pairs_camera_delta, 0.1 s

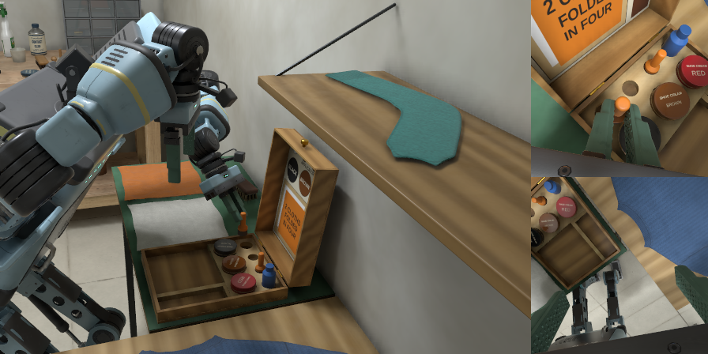R -151 -28 941, -6 89 44, -7 44 -89, 110. L -65 99 1343, 48 88 1, -59 33 -73, 13. Base. Camera 799, 6 -89 -44

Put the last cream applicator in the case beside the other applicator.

R: position x=+0 y=+0 z=+0 | L: position x=+14 y=+18 z=-24 rotation rx=+0.1 ry=-3.7 rz=-2.0 grip=-3
